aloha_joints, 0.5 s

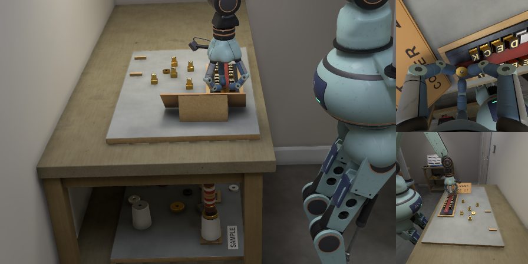R joints -15 26 127 -3 23 158, 373 99 55, 1 0 -100, -78 -63 -1, 25, tips 0 -21 133, 18 10 133, -18 10 133. Torso joints 316. Base. Camera 390 1538 722, 4 -87 -49, -100 -2 -4
[-0.253, 0.449, 2.212, -0.050, 0.394, 2.765, 0.18, 0.000, -0.021, 0.133, 0.018, 0.010, 0.133, -0.018, 0.010, 0.133, 0.316, 0.000, 0.000, 0.000]

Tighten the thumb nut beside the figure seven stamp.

[-0.254, 0.450, 2.209, -0.049, 0.399, 1.591, 0.18, 0.000, -0.021, 0.132, 0.018, 0.009, 0.133, -0.018, 0.011, 0.133, 0.316, 0.000, 0.000, 0.000]
